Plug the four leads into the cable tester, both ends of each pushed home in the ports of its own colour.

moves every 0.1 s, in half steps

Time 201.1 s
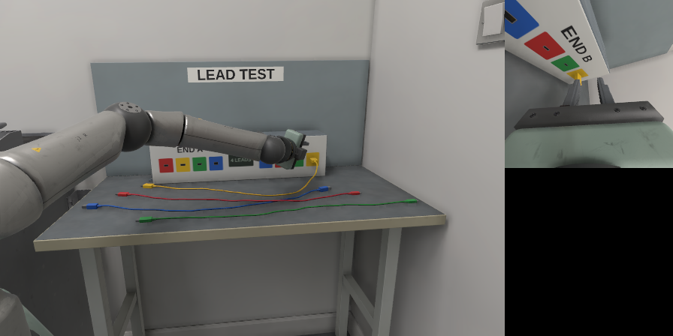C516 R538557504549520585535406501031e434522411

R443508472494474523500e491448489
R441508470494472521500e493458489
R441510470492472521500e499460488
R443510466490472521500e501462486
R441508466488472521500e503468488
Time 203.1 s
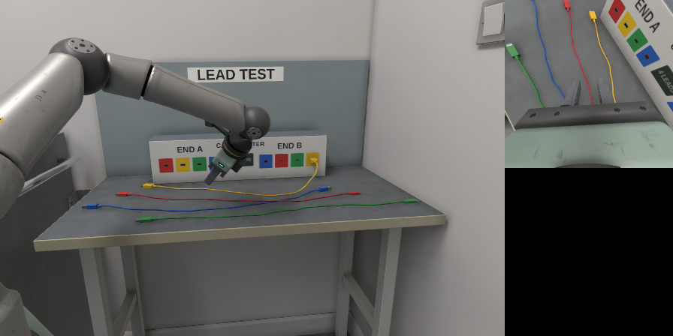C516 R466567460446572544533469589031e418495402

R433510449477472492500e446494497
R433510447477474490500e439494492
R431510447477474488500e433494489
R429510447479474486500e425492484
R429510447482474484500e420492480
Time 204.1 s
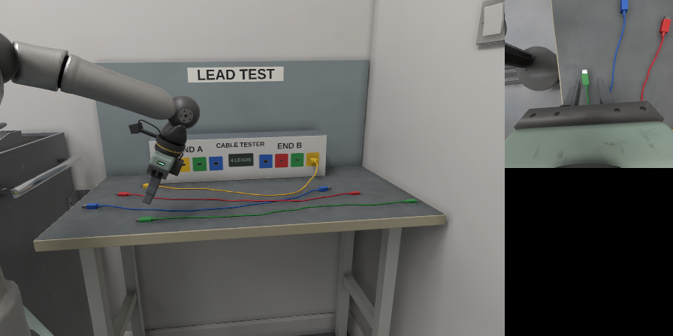C516 R432572434458591497489499599031e383490393

R487502491
R494502495498498498500
hold
hold
hold
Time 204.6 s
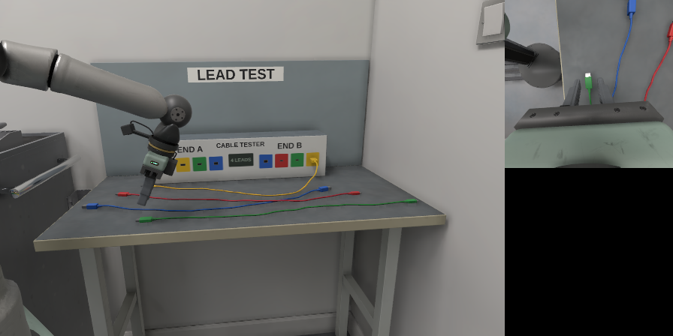C516 R430572432460592494487500599031e380490391

R500508500
R500516498500498502500
R500528498500498504500
R500538498e502522516
R500538498500500502500e500524516
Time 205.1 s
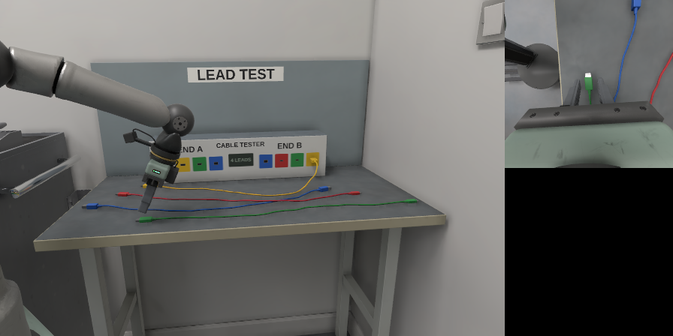C516 R430578432458591494486500599031e381493394

R500532498
R502522498
R500514500
R500508500
hold
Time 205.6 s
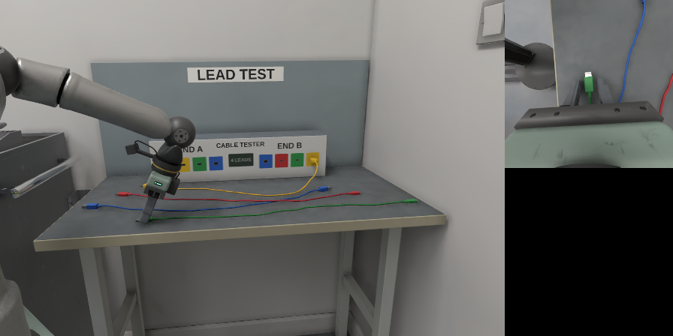C516 R431584432458590494486500599031e382496396

hold
R500500502500498500468
hold
hold
hold
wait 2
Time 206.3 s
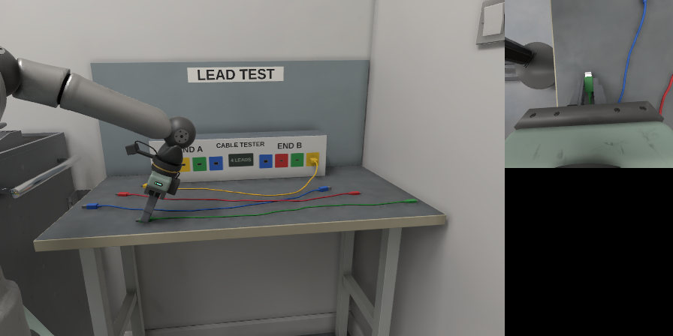C516 R431584432458590493485500599015e382496396

R500490500
R496478500
R483464504
R469458509
R452470515e468488475
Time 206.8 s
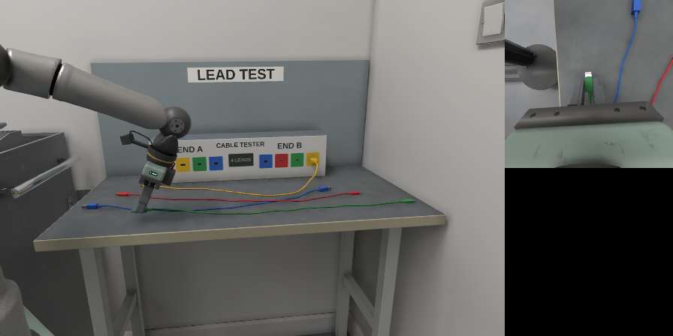C516 R427577433458591493485500599015e380492392

R438490520e462500478
R434500521e464502480
R440500520e470500483
R454502515e477500486
R473502509e487502493
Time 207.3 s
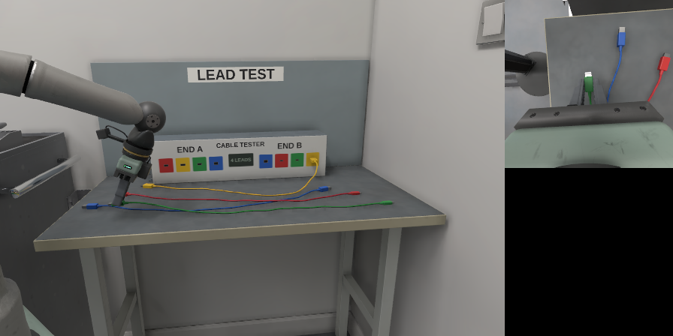C516 R411576438458591493485500599015e371492387

R490500503502502502500
R498500500
R500500500500500500500
hold
hold
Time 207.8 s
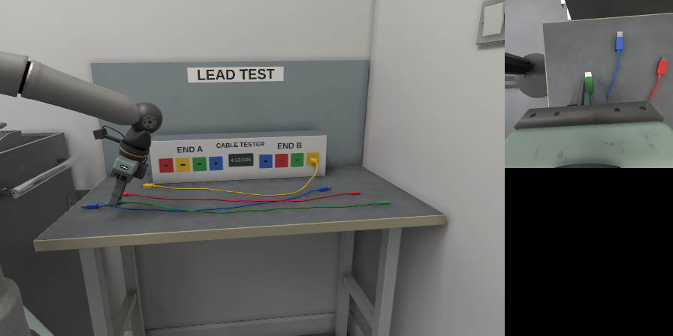C516 R410576439458590494486500599015e370492387

R504500504500504500500
R509498511500510500500
R518496522500518500500
R525496533500526500500
R528494539500532500500
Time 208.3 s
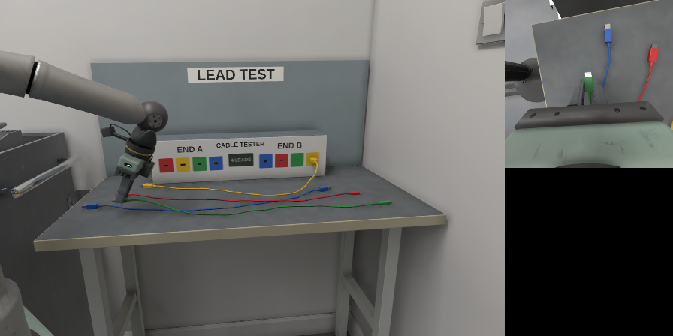C516 R413575443457590499499500600015e373492389

R532492543500534500500e516512518
R534492544500536500500e514514518
R534494544500536500500
R532494543502536500500
R534494544502536498500
